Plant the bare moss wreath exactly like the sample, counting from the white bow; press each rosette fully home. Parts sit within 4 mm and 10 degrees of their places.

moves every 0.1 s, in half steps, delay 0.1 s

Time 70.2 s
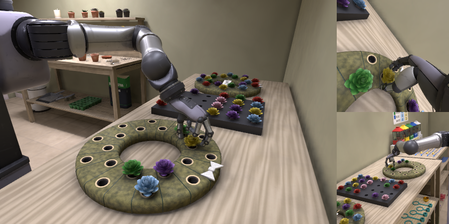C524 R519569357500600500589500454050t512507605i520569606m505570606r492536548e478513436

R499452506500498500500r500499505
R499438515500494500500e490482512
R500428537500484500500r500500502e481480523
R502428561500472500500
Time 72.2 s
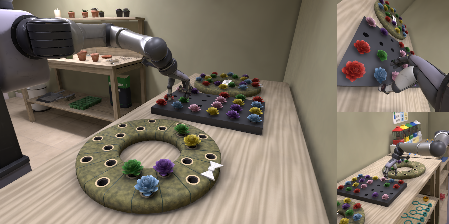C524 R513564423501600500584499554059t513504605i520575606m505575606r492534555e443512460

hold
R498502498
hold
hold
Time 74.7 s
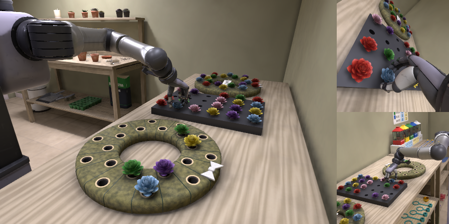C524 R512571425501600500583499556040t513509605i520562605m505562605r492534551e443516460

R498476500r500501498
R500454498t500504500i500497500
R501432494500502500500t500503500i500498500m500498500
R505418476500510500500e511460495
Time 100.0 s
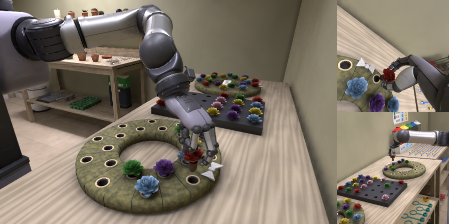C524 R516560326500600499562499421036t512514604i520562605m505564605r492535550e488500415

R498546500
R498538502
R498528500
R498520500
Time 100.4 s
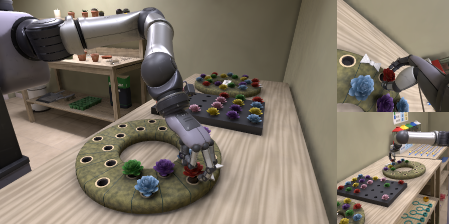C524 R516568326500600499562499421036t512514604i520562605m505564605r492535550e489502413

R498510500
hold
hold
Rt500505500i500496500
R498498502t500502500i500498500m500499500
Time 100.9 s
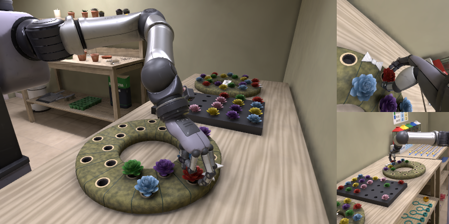C524 R516570326500600499562499421039t512513604i520563605m506565605r492535550e490503412

R498496502t500500499i499500500m500501500
Rt500499500i500502500m500502500
R498494500t500498500i500503500m500503500
R498490500t500497500i500504500m500504500
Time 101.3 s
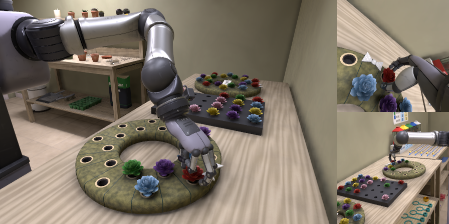C524 R516570326500600499562499421043t512510604i520565605m506566605r492535550e490503413

R498480500t500492500i500510500m500508500r500499502
R498468502t500494500i500508500r500499504
R497448505500498500500
R497430513500492500500t500499500r500500503
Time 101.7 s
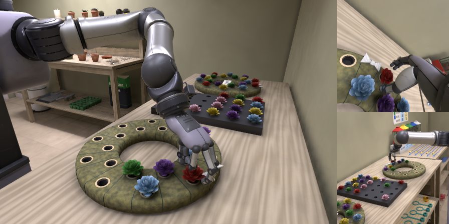C524 R516567326500600499562499421057t512504604i520574605m506573605r492534552e489502413

R497416531500482500500
R500412555500468500500e479476542
R499424576500456500500r500500501e474478549
R498444591500448500500e469476554
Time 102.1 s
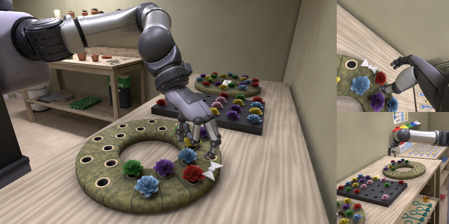C524 R516554330500600499569499427059t512503604i520575605m506575605r492534555e487498418

R498468599502444500500e469480552
R496486601502442500500
R494494600502442500500
R494498600500442500500
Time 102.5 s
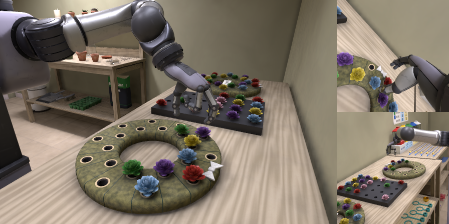C524 R516547344501600500586499449059t512503604i520575605m506575605r492534555e481494427

R492498600500442500500
R492498600500440500500
R490498601502440500500e466492539
R488498599502442500500
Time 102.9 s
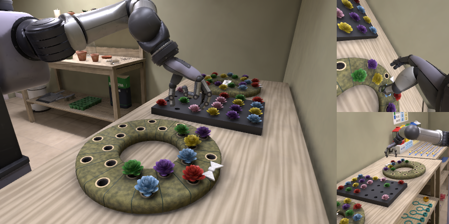C524 R515547363501600500599499486059t512503604i520575605m506575605r492534555e475491435

R486500600500442500500
R484500600500442500500
R482498601500440500500
R479498599502442502500e458496534
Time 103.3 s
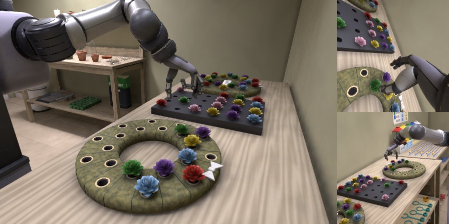C524 R513547381501600500598499521059t512503604i520575605m506575605r492534555e468490442

R477500597500442502500e458500532
R475504598500442502500e458504530
R473514596500442500500e458506530
R471528597502440500500e461512529
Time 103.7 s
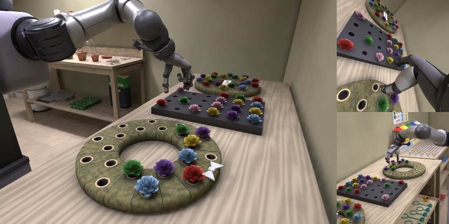C524 R509547398500600500584500554059t512503604i520575605m506575605r492534555e460490448

R468546595502442500500
R466558594502442500500
R465562590500444500500
R464558586500446500500
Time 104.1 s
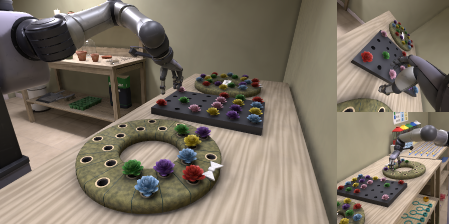C524 R504554414500600500561500579059t512503604i520575605m506575605r492534555e453492453

R468546575500452500500e468528522
R471532564502460500500e473524516
R478516546502470500500e478508511
R483508533500478500500e484492504
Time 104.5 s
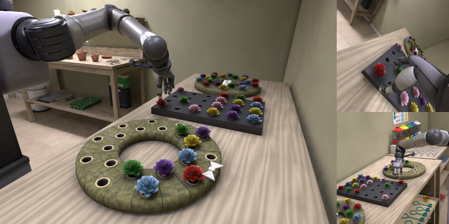C524 R499562427500600500537500593059t512503604i520575605m506575605r492534555e447497457

R489504517500488500500e495484497
R494506508e499480496
hold
R498502500
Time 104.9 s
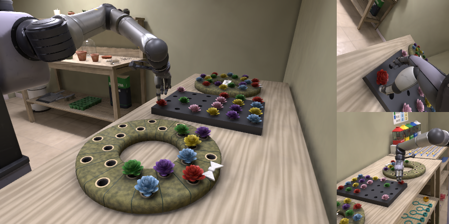C524 R497565432500600501525499597059t512503604i520575605m506575605r492534555e446495457

hold
hold
R497520497t501506500i500495500m500495500
R495538495
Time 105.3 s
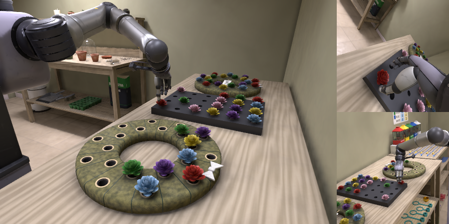C524 R497565432500600501525499597059t512503604i520575605m506575605r492534555e446494457

R495540495t500506500i500495500m500495500
Rt500505500i500495500m500495500
R498508498t500505500i500495500m500495500
Rt500505500i500495500m500495500
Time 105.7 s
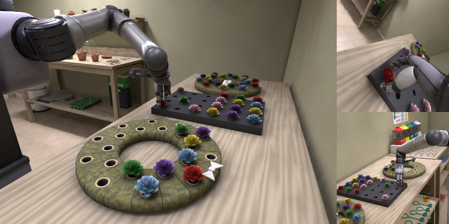C524 R497571432500600501525499597045t513510604i520568605m506568605r492534555e448497457

Rt500500501i500499500m500500501
Rt500504500i499498500m500498500r500500499
Rt501507499i499497499m500497499r500500497
hold
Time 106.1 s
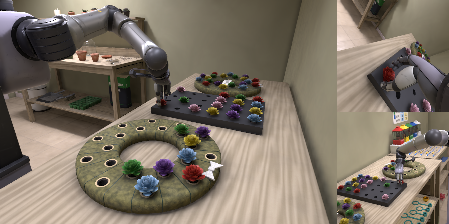C524 R497571432500600501525499597043t513512605i520567605m506567605r492534555e448497457

Rt500507499i500495499m500496499
R498488500i500495500r500500498
R498474500r500500498
R498452498r500500498e487480499
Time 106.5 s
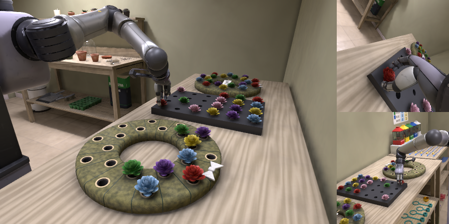C524 R497570432500600501525499597040t512513604i520565605m506566605r492534552e448497457

R499432494500504500500e483470498
R507420478500512500500t501507500m500496500r500501498e490464492
R519416455500526500500e506458482
R529428428500538500500e527464475
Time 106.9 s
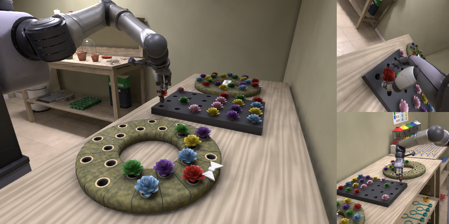C524 R497559430500600501529499596039t512514604i520565605m506565605r492534550e446492456

R535448410500548500500e544472469
R537470401500552500500t500507499i500496500r500501499e556484467
R539486399500554500500e561490464
R538494397500554500500e565498461
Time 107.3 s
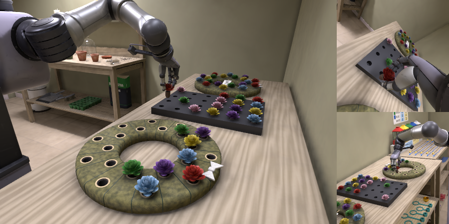C524 R504551415500600501554499584037t513514605i520564605m506565605r492535549e452487451

R538498397500556500500
R538498397498556500500
R536498397498556498500
R534498396498556498500e553508455
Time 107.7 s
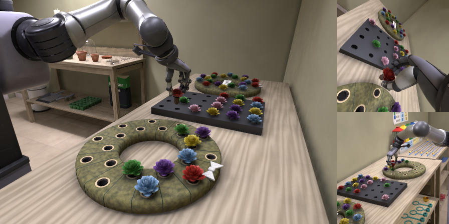C524 R510551399500600501576499565037t512515605i520564606m506565605r492536548e463487444

R534498396500556498500e553510453
R534500396500554500500e553514451
R536504396500554500500
R534508396498554500500
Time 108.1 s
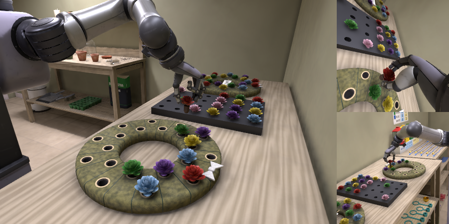C524 R517551379500600501595500533036t512515604i520564606m506564605r492536548e472488436

R534512396498556498500
R532514398498554498500t501507499i499495499m499495499
R529516403500552498500
R527514412500546500500
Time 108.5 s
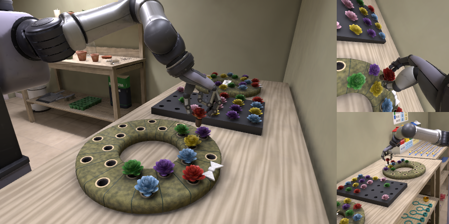C524 R523553361500600500600500500036t512515604i520563605m505564605r492536548e480490427

R523510427500540500500e526522461
R518506443498532500500
R511502459498524498500
R506502474498516498500
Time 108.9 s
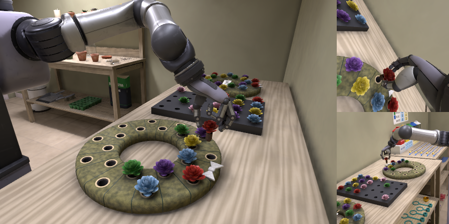C524 R528555348500600500597500477035t513515604i520563605m505563605r492536548e485493420

R503504487
R501506496
hold
hold
